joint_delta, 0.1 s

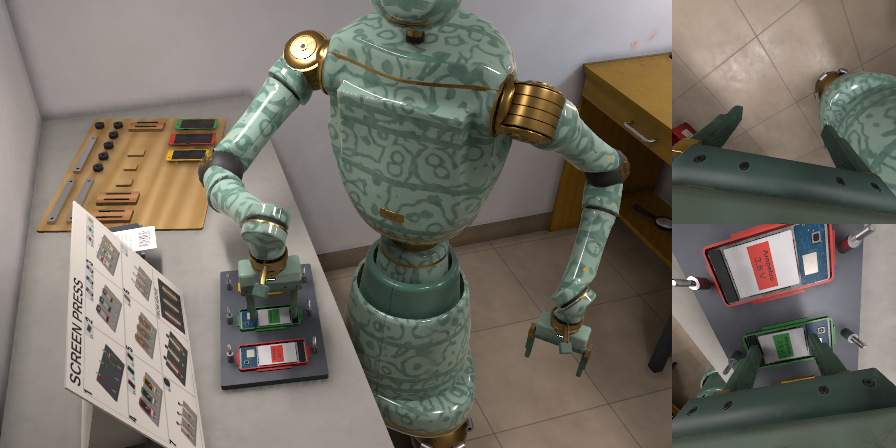R joints 66 18 -60 90 104 -132 70, 513 -81 831, 1 1 -100, 60 -80 0, 66. L joints -41 27 6 98 43 -55 13, 83 407 528, 1 0 -100, 0 -100 0, 110. Torso joints 265. Base. Camera 1240 459 1744, -69 -38 -61, -48 87 0

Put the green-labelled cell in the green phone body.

R511505496507518494511501 B500500500
